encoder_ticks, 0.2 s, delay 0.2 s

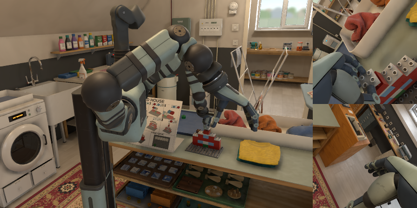R joints 170 59 50 103 84 -19 -53, 435 -357 441, 0 0 -100, 100 0 0, 81, tips 13 -10 103, 18 89 104, 3 90 105, -11 90 102. L joints 133 -6 -6 123 25 5 68, 434 341 122, 0 -1 -100, -38 -93 1, 16, tips 14 -19 91, 14 -58 92, 5 -37 54, -8 -36 48. Torso joints 795. Base. Camera 311 -975 701, -12 94 -31, 99 12 -2
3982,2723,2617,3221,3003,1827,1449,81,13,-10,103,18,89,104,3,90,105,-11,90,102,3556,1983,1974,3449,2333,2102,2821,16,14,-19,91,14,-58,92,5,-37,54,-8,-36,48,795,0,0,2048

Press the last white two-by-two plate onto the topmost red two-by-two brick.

3982,2722,2617,3222,3003,1826,1450,81,13,-10,103,18,89,104,3,90,105,-11,90,102,3547,2008,1969,3496,2323,2231,2874,2,15,-22,90,15,-54,90,5,-37,54,-8,-36,48,795,0,0,2048
